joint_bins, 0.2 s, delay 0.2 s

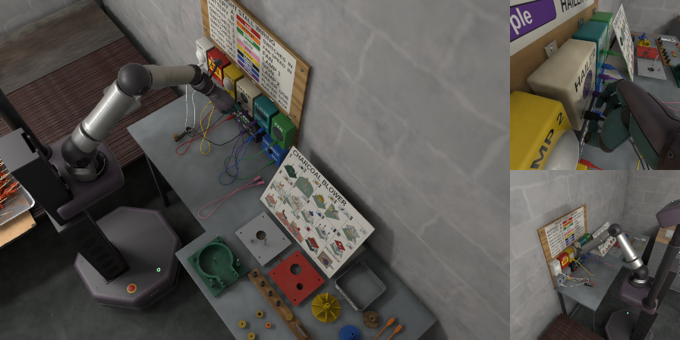R joints 13 46 26 90 94 -56 -14, 679 -75 201, 56 -2 -83, -3 -100 0, 14, tips 16 27 106, 17 67 108, 6 44 70, -10 41 61, -22 40 55. Torso joints 754. Base. Camera 27 -1000 1634, 32 39 -87, 79 -61 1

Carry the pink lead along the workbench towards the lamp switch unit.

135 108 125 165 108 143 146 32 128 128 128 128 128 128 128 128 128 128 128 129 128 128 128 128 128 128 128
